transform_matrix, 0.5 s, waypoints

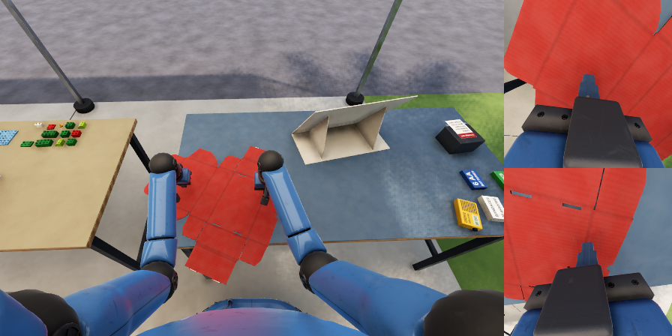R 539 -56 824, 11 0 -99, 1 -100 0, 0. L 578 267 826, 30 0 -95, 0 -100 0, 0. Base. Head 0 54. Camera 103 0 1585, 59 0 -81, 0 -100 0
right matrix: 0.994 0.008 0.111 0.539 0.008 -1.000 -0.002 -0.056 0.111 0.002 -0.994 0.824; gripper: 0.000
left matrix: 0.954 0.004 0.301 0.578 0.003 -1.000 0.004 0.267 0.301 -0.003 -0.954 0.826; gripper: 0.000
base: 0.000 0.000 0.000
head: -0.001 0.943

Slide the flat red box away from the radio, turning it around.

right matrix: 0.985 0.008 0.170 0.643 0.009 -1.000 -0.004 -0.107 0.170 0.006 -0.985 0.825; gripper: 0.001
left matrix: 0.991 0.005 0.136 0.448 0.005 -1.000 0.001 0.244 0.136 0.000 -0.991 0.824
head: 0.001 0.943
